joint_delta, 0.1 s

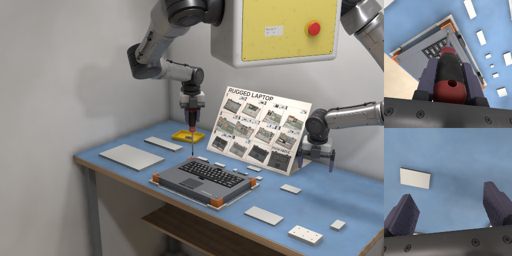R joints -31 34 -25 114 2 -69 77, 171 -282 120, 14 -11 -98, -62 -79 0, 94. L joints 55 12 -86 62 61 -72 43, 552 53 212, 0 0 -100, -18 -98 0, 31. Torso joints 654. Base. Camera -1161 608 829, 89 -29 -34, -31 -95 -1

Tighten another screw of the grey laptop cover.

R500499500499500501500500 L478498544499468480775491 B500500500
